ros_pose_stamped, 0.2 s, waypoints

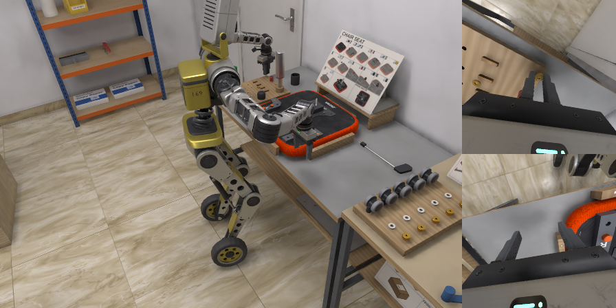R 320 -332 122, 1 0 -100, -26 97 0, 75. L 433 551 55, 0 0 -100, 86 51 0, 17. Base. Camera -192 -1509 1127, 13 77 -62, 97 -22 -7
right_pose: {position: {x: 0.3199, y: -0.3318, z: 0.1222}, orientation: {x: -0.131, y: 0.991, z: -0.002, w: 0.002}}
right_gripper: {position: 0.0748}
left_pose: {position: {x: 0.4329, y: 0.5505, z: 0.0549}, orientation: {x: -0.496, y: -0.868, z: -0.002, w: 0.001}}
left_gripper: {position: 0.0168}
base: {forward: 0.0000, left: 0.0000, turn_left: 0.000}

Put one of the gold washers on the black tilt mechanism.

right_pose: {position: {x: 0.3200, y: -0.3318, z: 0.1221}, orientation: {x: -0.131, y: 0.991, z: -0.002, w: 0.002}}
left_pose: {position: {x: 0.4648, y: 0.5374, z: 0.0819}, orientation: {x: -0.496, y: -0.868, z: -0.001, w: 0.002}}
left_gripper: {position: 0.0000}
base: {forward: -0.0001, left: 0.0000, turn_left: 0.000}
